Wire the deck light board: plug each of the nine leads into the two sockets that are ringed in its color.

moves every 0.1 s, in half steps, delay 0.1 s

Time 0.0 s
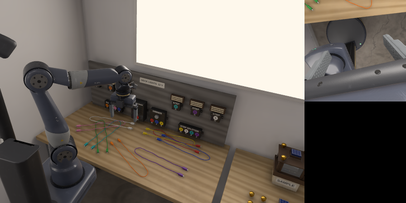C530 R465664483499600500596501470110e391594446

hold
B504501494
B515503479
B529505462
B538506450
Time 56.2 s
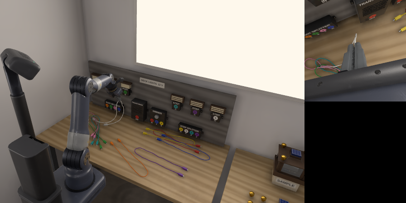C530 R448708604526588539584500445002e414630503

R515514497
R505504497
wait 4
R498498500
hold
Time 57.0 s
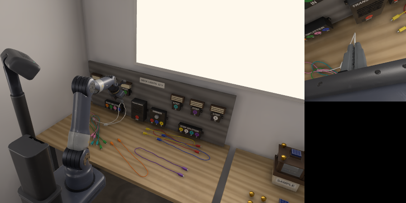C530 R450710604526588539583500444002e415631504

hold
R500498498
hold
R503500497
R518508485
R537520473
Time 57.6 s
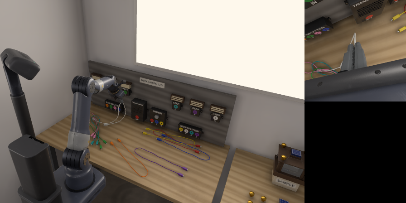C530 R451711603526588539583500444002e415631504

R552530460
R561538454
R564540453
R561536454
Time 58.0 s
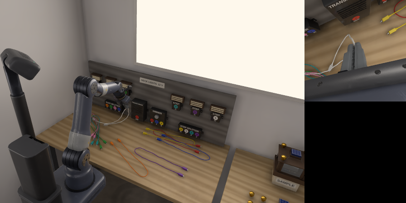C530 R463719594526588539583500444002e419630501

R549528464
R535520473
R518510485
R505502495
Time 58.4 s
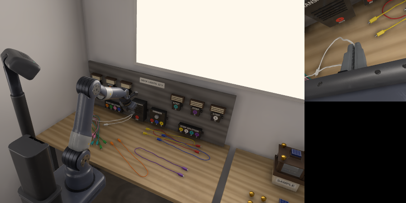C530 R471724589526588539583500444002e422631501

hold
hold
hold
hold
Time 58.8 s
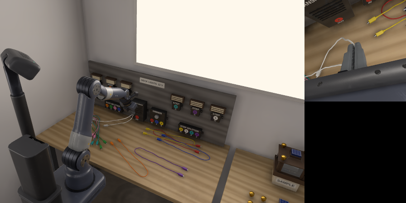C530 R471724589526588539583500444002e422631501

hold
R517490489
R533482481
R547474472
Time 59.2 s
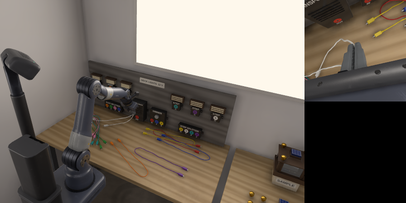C530 R474722587526588539583500444002e423630499

R556470469
R558470468
R556472469
R544476475
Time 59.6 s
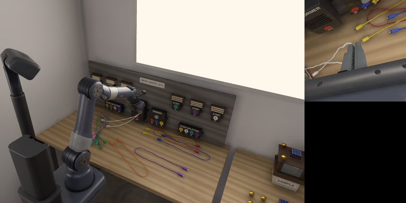C530 R486716580526588539583501444002e426630496

R533482481
R517490489
hold
hold
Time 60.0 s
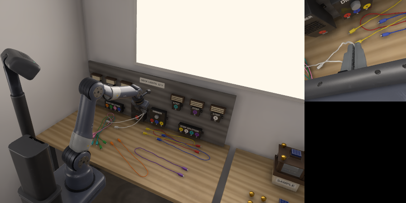C530 R491714578526588539583500444002e427630495

hold
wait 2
R498502500
hold
R500500498
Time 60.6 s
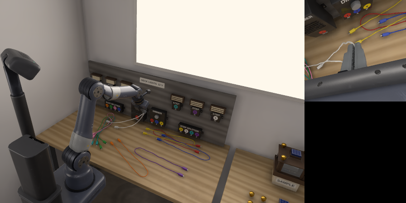C530 R490714578526588539583500444002e427630495

hold
hold
hold
R500520492498500502500
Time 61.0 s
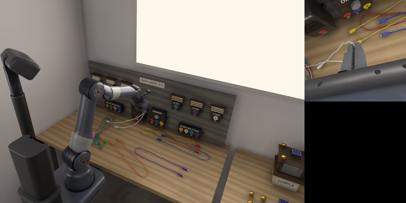C530 R491714578526588539583500444002e427630495

R500544484496500501500
R501564478493500503500
R500576473493500505500
R500586471493500505500
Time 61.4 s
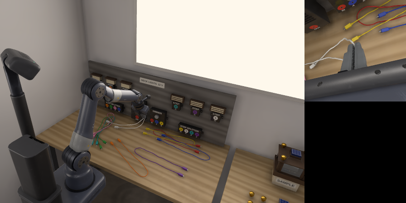C530 R491727574524591535583500444002e430631498

R500588471493500505500
R502588474495500505500
R502588474495500503500
R501582478
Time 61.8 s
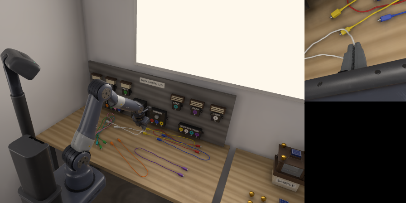C530 R491747568521593531583500444002e437636503

R502576480
R503560484
R502540490500500500522
R499520494
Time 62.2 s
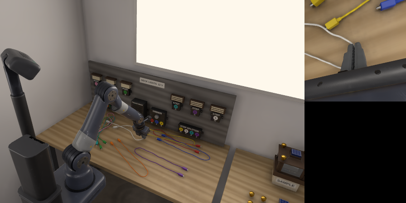C530 R491760565521593531583500444004e443641508

hold
hold
hold
hold
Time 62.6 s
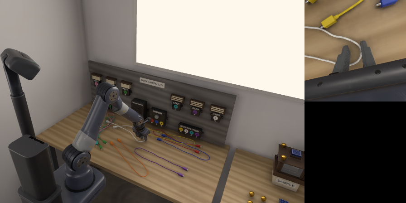C530 R491761565521593531583500444024e443641508

R500496498
R497484495
R492470490
R489456485
R490448481
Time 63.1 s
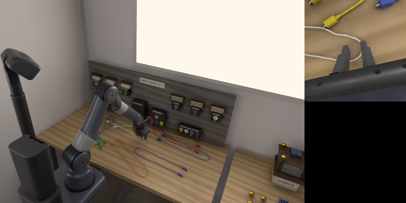C530 R490757564521593531583500444024e440638505

R490452481
R491460486
R493476492
hold
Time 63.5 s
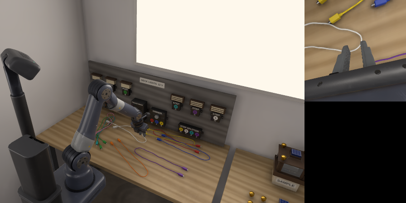C530 R488747560521593531583500444024e435633499

hold
hold
R479498522502496500500
R455498547502490498500
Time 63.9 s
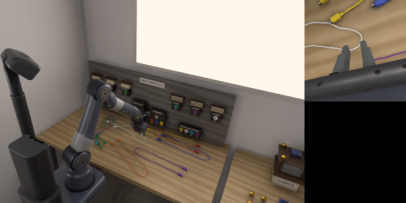C530 R487747562520593531584500445024e434633500

R433498569502484498500
R422498583502480498500
R415498590504478499500
R412498591504476499500
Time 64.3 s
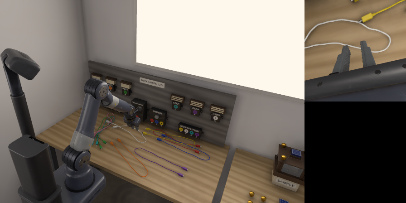C530 R470747579517592536590500457024e429635507

R412498591504476499500
R410498591504478499500
R410498591504478501500
R412498591504478501500
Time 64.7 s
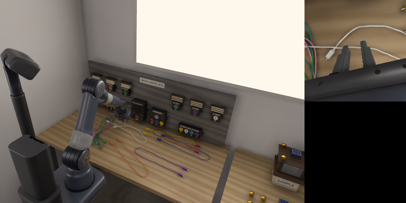C530 R451747600511591540596500473024e423638516

R414498592504478499500
R413500589504478499500
R413506589506476501500
R413510587506476501500
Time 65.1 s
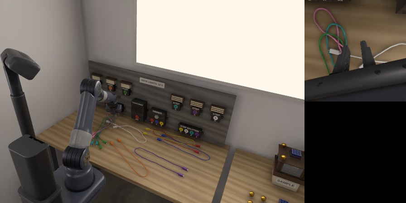C530 R432747620505590544600500490024e417645527

R418514582504480501500
R425518578504482501500
R442516559504484501500
R458512540502488500500
